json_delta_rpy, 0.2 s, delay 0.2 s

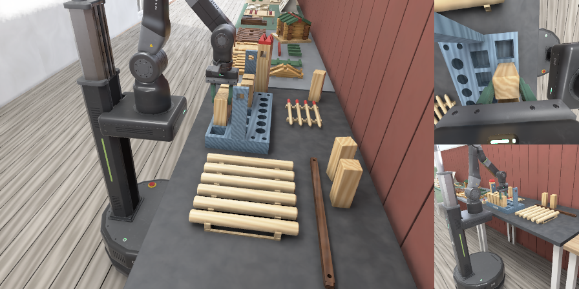R 351 -68 962, 0 0 -100, -100 2 0, 49. Base. Camera 487 -1086 1454, -12 82 -56, 99 15 1

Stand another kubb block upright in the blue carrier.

{"arm": {"grip": 0.36}}
